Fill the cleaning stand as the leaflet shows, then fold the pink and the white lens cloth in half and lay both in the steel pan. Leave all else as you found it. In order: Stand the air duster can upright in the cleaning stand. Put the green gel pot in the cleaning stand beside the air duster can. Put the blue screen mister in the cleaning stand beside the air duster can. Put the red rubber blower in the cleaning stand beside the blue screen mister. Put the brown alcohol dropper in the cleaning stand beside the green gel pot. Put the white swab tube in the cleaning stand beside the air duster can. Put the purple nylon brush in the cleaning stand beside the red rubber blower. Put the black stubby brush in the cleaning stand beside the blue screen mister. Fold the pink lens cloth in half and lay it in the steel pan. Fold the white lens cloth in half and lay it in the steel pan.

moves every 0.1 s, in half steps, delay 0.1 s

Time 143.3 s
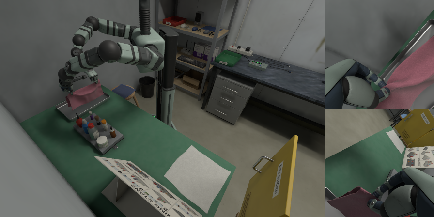C543 R393657472500600500578500438000t513531603i515544604m505538553r491536547e382588550 L366657441501600500578499438000t514463602i514450604m505462552r492464547e447574414

R492556508498502502500 L492556510
R486548514 L488550514
R484546518 L484544516
R484544516500500500500 L484544516
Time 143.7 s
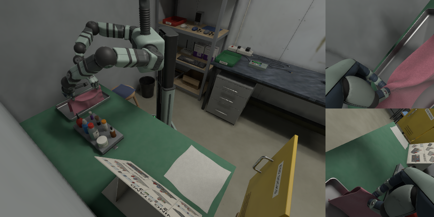C543 R391669474500600499578500437000t513531603i515544604m505538553r491536547e380594550 L363670443501600500578499437000t514463602i514450604m505462552r492464547e441581415

R486542516 L486542516
R484542516 L484542516
R477538521 L475538521
R469534529 L469534527
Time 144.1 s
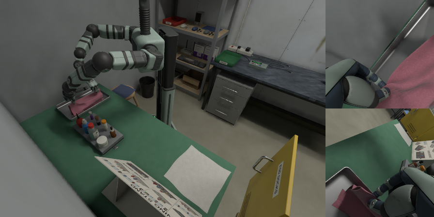C543 R387679477500600500578500437000t513531603i515544604m505538553r491536547e380599550 L359679446501600500578499437000t514463602i514450604m505462552r492464547e435589418

R463532533e498522508 L465530531
R463530531e496524506 L463530533
R463530531 L463530531
R465530531 L465530529
